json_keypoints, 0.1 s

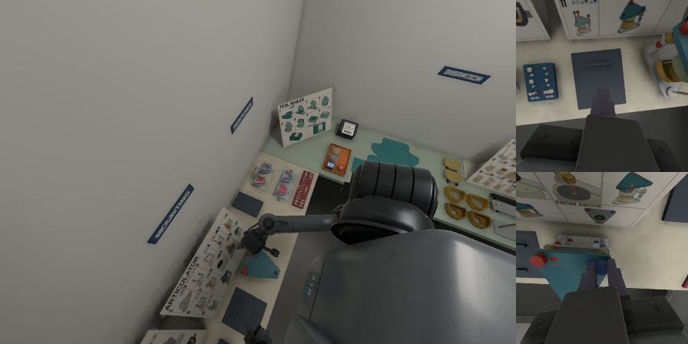R 233 -118 157, 0 0 -100, 26 -97 0, 21. L 126 147 145, 40 -10 -91, -25 -97 0, 0. Base. Camera 188 -58 1019, 21 -43 -88, -90 -43 0
{"right": {"points": [232.8, -118.3, 277.3, 227.4, -98.5, 157.4, 238.1, -137.9, 157.3]}, "left": {"points": [77.6, 159.7, 254.4, 123.6, 137.7, 145.3, 128.7, 157.0, 145.4]}, "base": [0.0, 0.0, 0.000]}

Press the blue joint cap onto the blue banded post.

{"right": {"points": [232.4, -119.6, 275.8, 229.7, -109.8, 155.8, 234.9, -129.1, 155.8]}, "left": {"points": [77.5, 159.8, 254.2, 123.5, 137.5, 145.1, 128.6, 157.2, 145.2]}, "base": [-0.2, -0.2, 0.000]}
